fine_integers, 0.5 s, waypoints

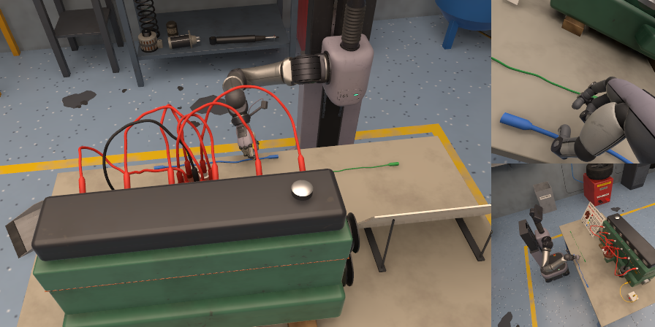R 333 -369 39, 7 39 -92, 97 -24 -3, 16, tips 14 20 91, 15 59 91, 6 37 62, -8 33 56. Base. Camera 1390 -472 1102, -69 4 -72, 10 99 -4
33317,-36886,3887,-22410,-17341,-4351,1553,1388,1972,9055,1450,5892,9115,553,3680,6246,-822,3349,5558,0,0,0

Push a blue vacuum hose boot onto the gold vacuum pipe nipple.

32440,-34626,3023,-20114,-20124,-3974,1598,1457,1977,9055,1451,5901,9115,553,3674,6221,-824,3348,5568,4,26,0
